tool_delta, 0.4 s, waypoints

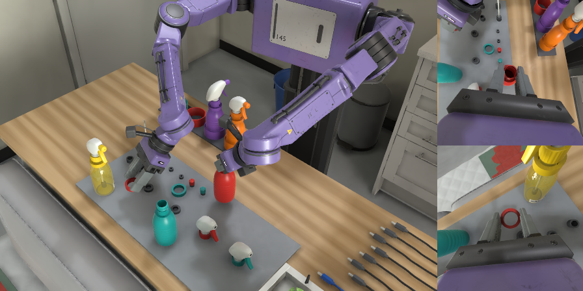R -226 867 820, -58 77 -27, -43 0 90, 41. L 21 782 802, -35 77 54, 84 1 54, 26. Base. Camera 945, 0 67 74, 100 0 0

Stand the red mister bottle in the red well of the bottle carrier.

R506556381515498481496 L580586517477499527496 B500500500
